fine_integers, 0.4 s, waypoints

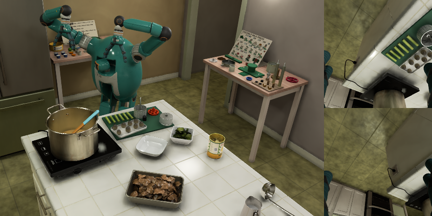R 337 -202 352, 28 3 -96, -9 100 0, 126, tips 0 -75 146, 12 74 147, -12 74 147. L 331 196 339, 28 0 -96, 0 100 0, 126, tips 0 75 145, 12 -74 147, -12 -74 147. Base. Camera 2057 1201 1115, -81 -31 -50, -38 92 6
33714,-20203,35222,-1209,28530,221,12610,0,-7494,14556,1152,7368,14672,-1151,7368,14672,33129,19582,33946,42,28546,-52,12610,0,7514,14544,1151,-7408,14653,-1152,-7408,14653,0,0,0

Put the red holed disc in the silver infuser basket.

33232,-19957,35405,-1215,28476,189,12610,0,-7487,14560,1152,7360,14675,-1151,7360,14675,32656,19813,34041,43,28499,-85,12610,0,7514,14544,1152,-7408,14653,-1152,-7408,14653,574,-914,448
